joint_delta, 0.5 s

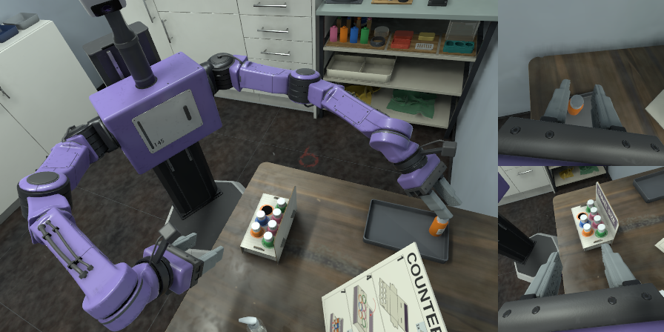R joints 114 24 60 46 30 -120 127, 590 -128 207, -31 70 -64, 91 41 0, 60. L joints 86 33 107 45 41 59 11, 820 367 119, 77 12 -63, 16 -99 0, 34. Torso joints 553. Base. Camera 943 -143 777, -61 28 -74, 57 81 -17

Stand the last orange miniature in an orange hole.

R500500500501500500500500 L472501498500498467523500
